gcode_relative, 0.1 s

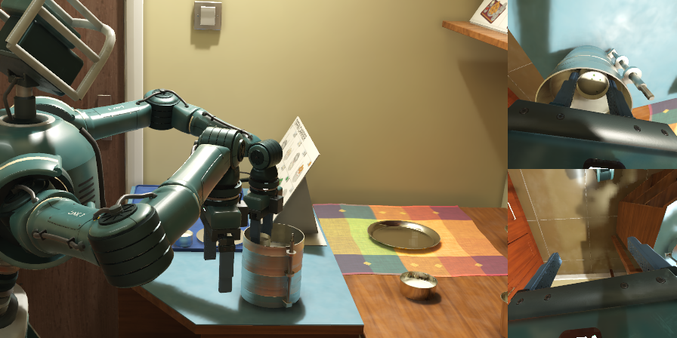R 332 -259 275, 1 1 -100, 0 100 1, 110. L 530 159 131, 0 0 -100, 69 73 0, 47. Base. Camera 91 -1306 797, 26 92 -31, 97 -26 5

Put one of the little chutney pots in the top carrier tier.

T2 G91 G1 X0.2 Y0.2 Z0.5 A0.0 B0.0 C0.0 S56.7
